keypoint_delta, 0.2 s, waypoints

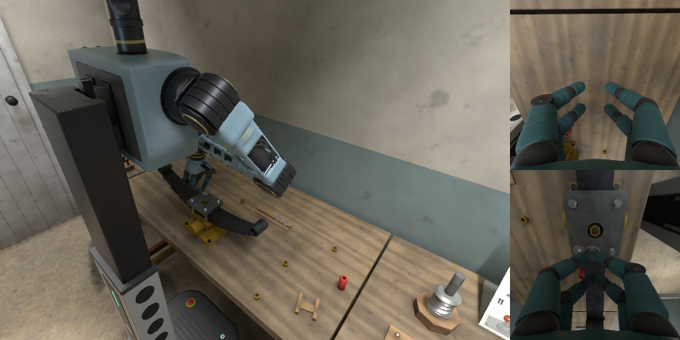R -204 559 789, -11 99 10, -66 0 -75, 5, tips 18 -14 131, 19 7 131, -19 6 131, -19 -6 131. L -386 580 1154, 1 100 0, 67 0 74, 27, tips 18 22 131, 19 -22 131, -19 -22 131, -19 22 131. Base. Camera 740, 1 52 85, 100 -2 0

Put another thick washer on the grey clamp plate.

R472506488497500495504500503t500504499i500493497m500492497r500508497 L499501501505499502498499496t501500500i500501500m500500500r500500500 B501500500
